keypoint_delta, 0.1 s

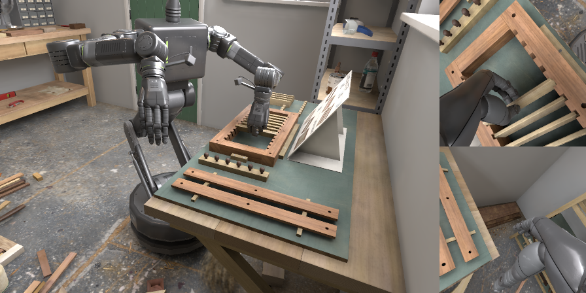R -140 347 734, 0 100 0, 20 0 -98, 96, tips 15 -12 123, 21 106 124, 4 106 125, -13 107 122, -28 104 102. L 170 495 1087, 21 85 49, 34 -53 77, 0, tips 15 -40 123, 24 -55 125, 6 -55 125, -10 -43 56, -22 -42 51. Base. Camera 1333, 2 47 88, 100 -5 0

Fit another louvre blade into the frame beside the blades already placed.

R500500500500500500500500500 L503509506498502497501497504t506461476i495521489m499521487r500500500l500500500
